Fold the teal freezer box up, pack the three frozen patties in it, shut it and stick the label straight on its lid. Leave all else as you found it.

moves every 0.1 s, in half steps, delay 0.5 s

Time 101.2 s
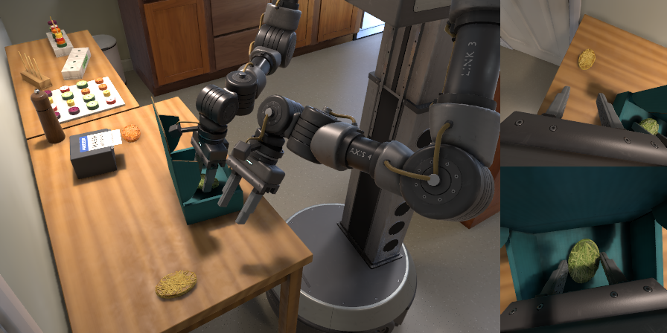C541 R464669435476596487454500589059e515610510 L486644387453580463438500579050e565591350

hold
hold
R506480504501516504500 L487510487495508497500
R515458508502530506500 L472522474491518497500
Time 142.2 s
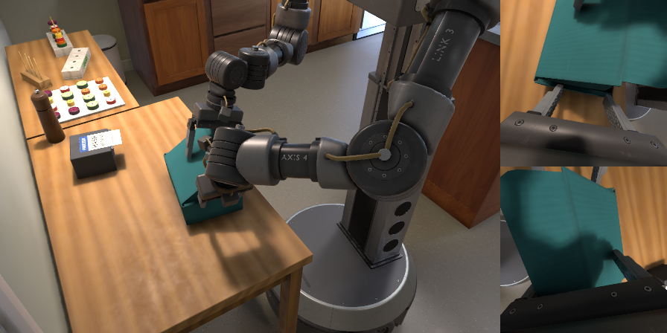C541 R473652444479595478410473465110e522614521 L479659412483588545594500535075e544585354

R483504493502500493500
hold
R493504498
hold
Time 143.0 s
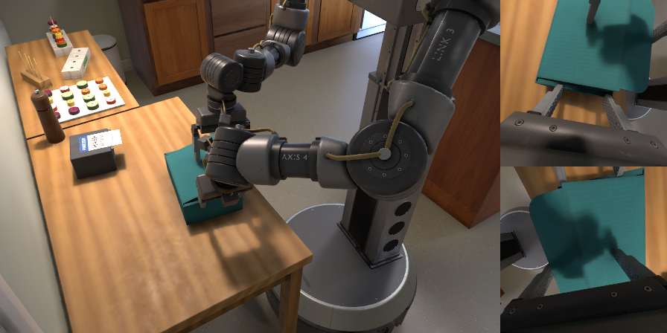C541 R477654446493599489407489464110e520613516 L479659412483588545594500535075e543585354

R476502491500500506500
R472502491500500506500
R466504488498500507500
R459506484499500504500
R452506482501502502487
R454506482499502504500
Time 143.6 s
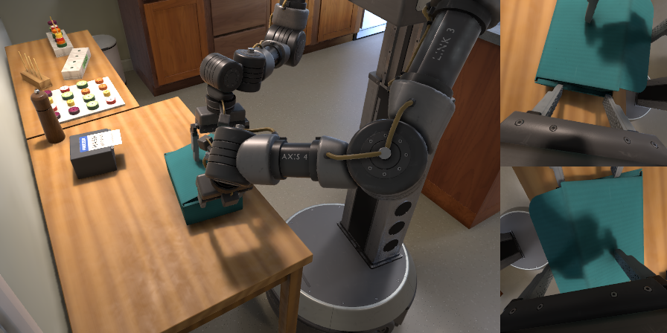C541 R476654445491599489408488464110e519613516 L479659412483588545594500535075e543585355

R461508484498502507474
R475516489499502509500
R488522496500502506500
R490520495
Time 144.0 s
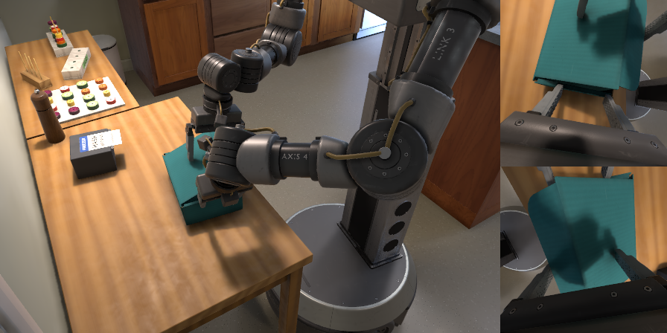C541 R472653444487599489408484464110e516612514 L479658412482588544593501536076e543585355

R490516495501500496500
hold
hold
hold
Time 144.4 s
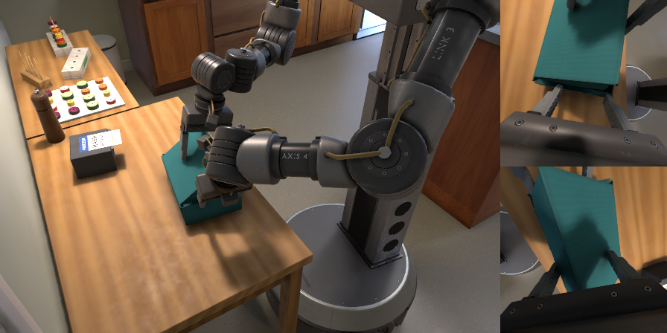C541 R466652442478597487410475465085e512611516 L478659412482588544593501536076e543585355

hold
R495512497508500491500
R492518496516502486500
R495518497523502482500
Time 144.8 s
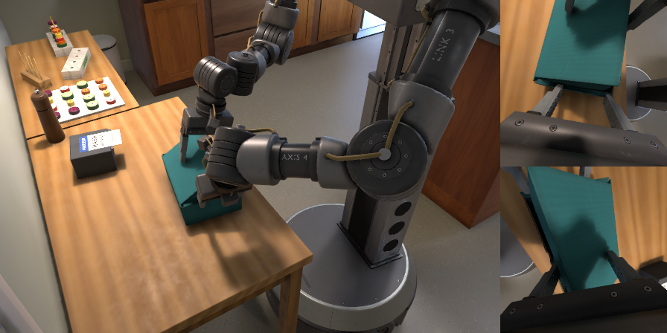C541 R465653441477596487410474465085e512611516 L478659412482588545593501536076e544585354

R507518502525502481500
R534518514516500486500
R561518524507500496500
R573522528501500502500
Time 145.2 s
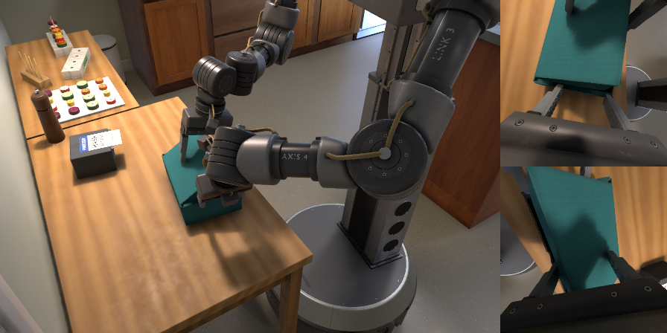C541 R465653441479597491409477464085e510610513 L478659412482588544593501536076e543585355

R564526527497500505500
R539526516
hold
hold
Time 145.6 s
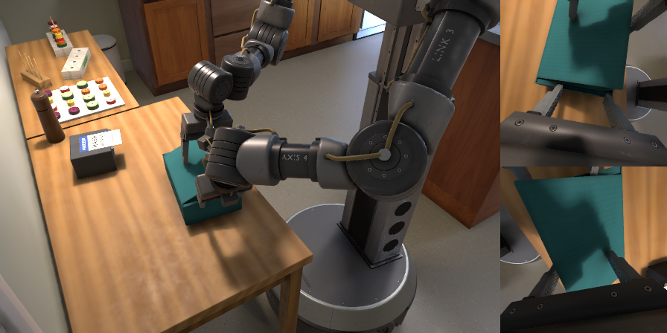C541 R471655443484599501408485463084e508610513 L478659412482588545593501536075e544585354

hold
R496502499500500500500 L496502499500500500500
hold
hold
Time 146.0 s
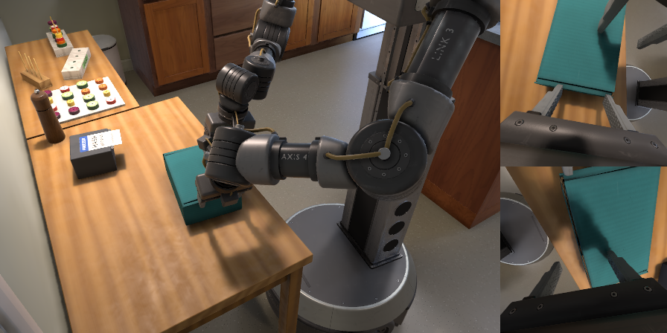C541 R479658447480598500409481464084e510611520 L478659412482588545594501535075e544585354

L501504502
hold
R502502499
R507508502501500497500
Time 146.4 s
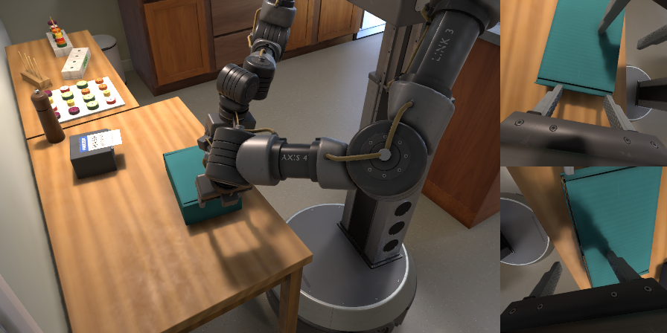C541 R479658447480598500409481464084e510611521 L478658412482587545593501536076e544585354

R509512503
R509518503
R505516503
hold
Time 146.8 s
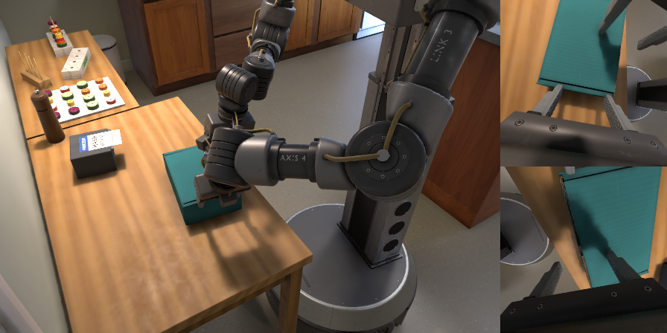C541 R479658447480598500409482464084e510611521 L478658412482588545593501536075e544585354

hold
R496486506491498510500 L503500501495500504500
R487464511480498523500 L503496501489498510500
R464440525474500530500 L501490502484498514500
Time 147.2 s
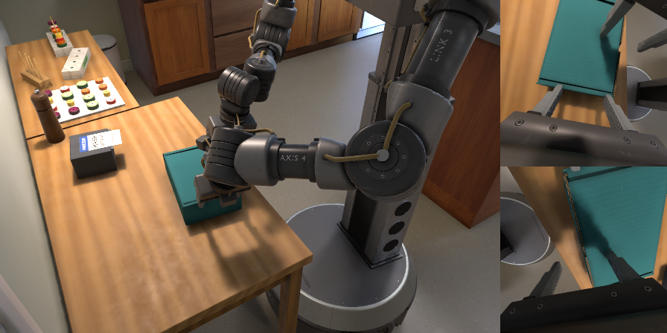C541 R480660447481598500408482464084e511612521 L478658412482588545593501536075e544585354

R443432538472500530464 L501486502484498516460
R419444546472498530500 L498484501484498516460
R405462549474498530500 L499484498484496516460
R398476549475498527500 L498482501484496516460
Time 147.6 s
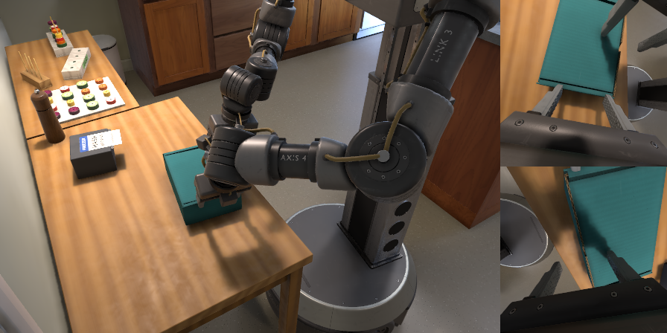C541 R479657448473596494410473465084e508611527 L478658412480588542593504536075e545585354

R397482552475498525500 L500482500486498515460
R397484552476498523500 L498482501486498515460
R394484555476500523500 L498482501484498514471
R395484552477498520500 L494484502484498514500
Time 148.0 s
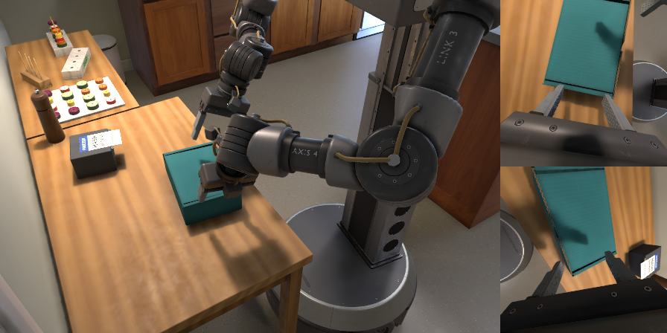C541 R465647456455586477419449472063e495605545 L478655412470590532592518536057e548586353

R395484552479498518500 L492486501486498515500
R395484552479498513500 L489488499486496515500
R400484548481500513500 L489490499486496513500
R415486543481500513500 L490492501484498514500
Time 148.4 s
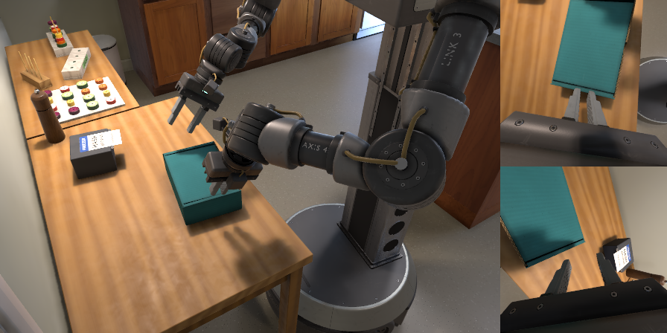C541 R445643466442573463428433481048e504606558 L478651412461589522588530535000e550587352

R439490531480500511500 L490496501486498515500
R466494518 L494500500491498510500
R487496506495500504500
hold
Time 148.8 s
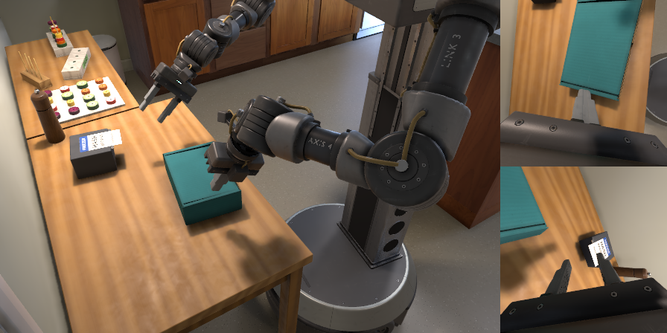C541 R425640476436561453435424490048e500600568 L476649412452587512584542534000e551588353

hold
hold
hold
hold
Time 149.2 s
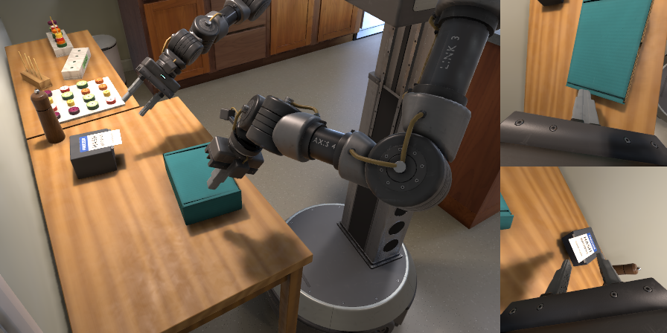C541 R416638480433553448439421497048e498598571 L474648412446584506581550531000e552589354

R504500501
R506500500
hold
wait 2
R496508499498492507500
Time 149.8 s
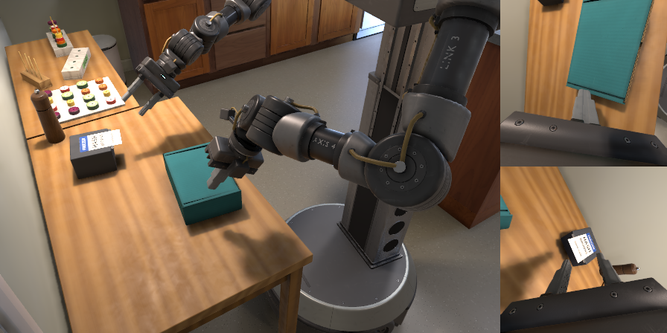C541 R417638480433553448440420497048e498598571 L474648412446584506581549531000e552589354

R491516497495482516500
R486528496495478523500
R482534496495478523500
R481540494495478523500
R479540494493478523500
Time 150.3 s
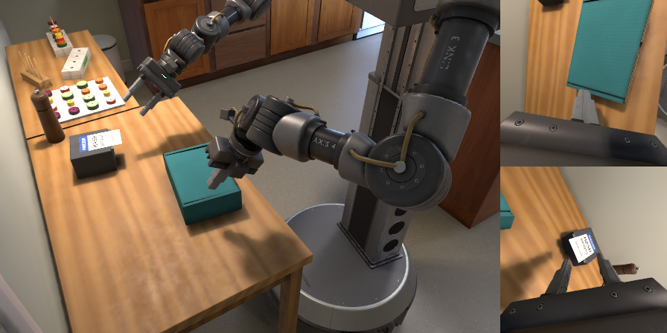C541 R417638480433553448440420496048e499598571 L474648412446584506581549531000e552589354

R481540494493478523500
R480538492495478523500
R480528484
R479518475500494506500
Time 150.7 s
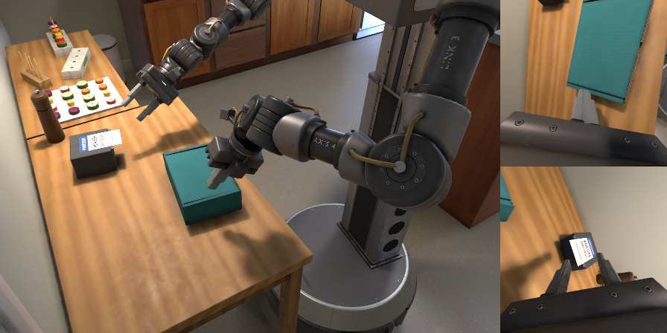C541 R414644479434542437453412491048e498599570 L474648412446584506581550531000e552589354

R478510472
R476508472 L502500499
R482508477
R488506483
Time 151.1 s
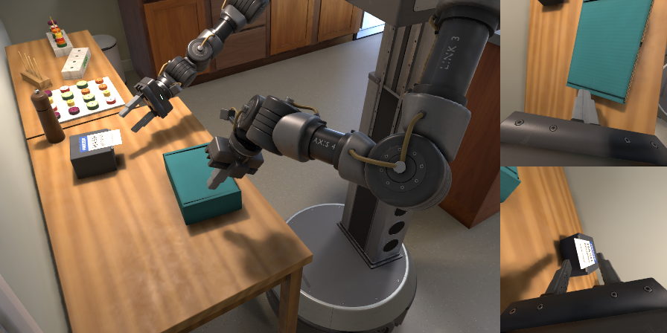C541 R410652478439529426468406489048e494600563 L474648412446584506581549531000e552589354

R493504492
hold
hold
R500500500500500500460
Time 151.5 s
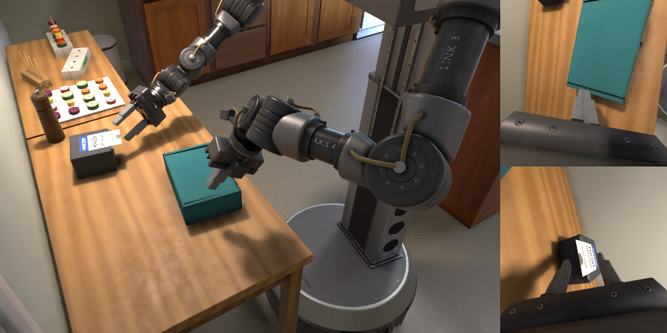C541 R406654472439528426470405489048e490600556 L474648412446584506581549531000e552589354

R500500500500500500460
R500500500500500500460
R502500499500500500470
hold
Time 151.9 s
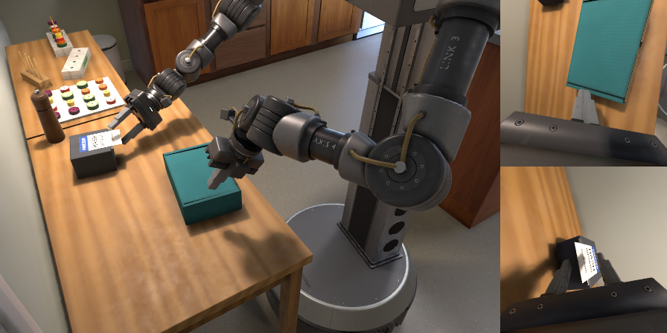C541 R405655470439528426469405489048e490600554 L474648412446584506581549531000e552589354

hold
R503506501
R503498501
R503486503
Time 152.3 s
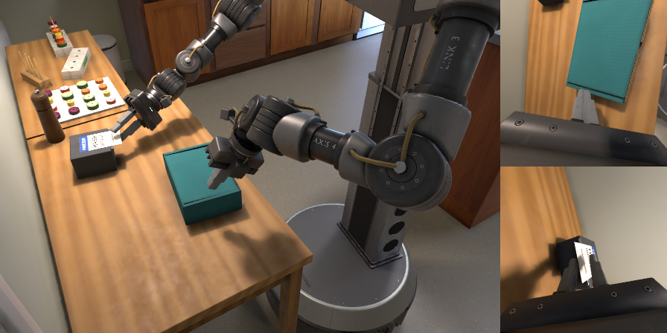C541 R404655470439528426469405489008e490600554 L474648412446584506581549531000e552589354

R506470504
R506456506
R504450507
R504452505
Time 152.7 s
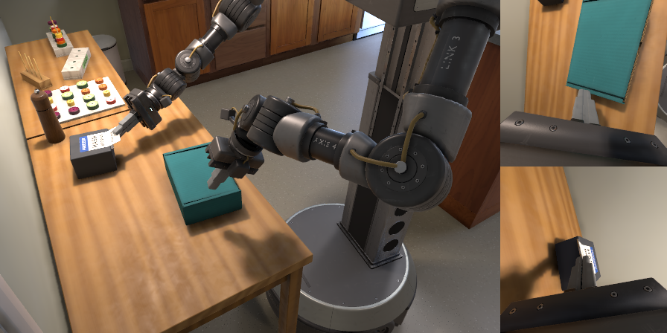C541 R404654470439527426470405489000e490600555 L474648412446584506581549531000e552589354

R503460503
R503470503
hold
hold
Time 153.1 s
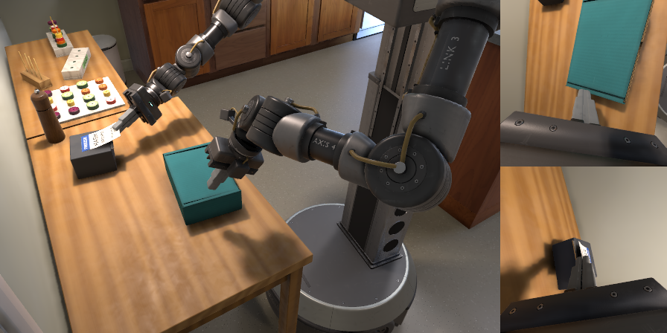C541 R405648471439528426469405489000e490599560 L474648412446584506581550531000e552589354

R500498500
hold
hold
R520498489
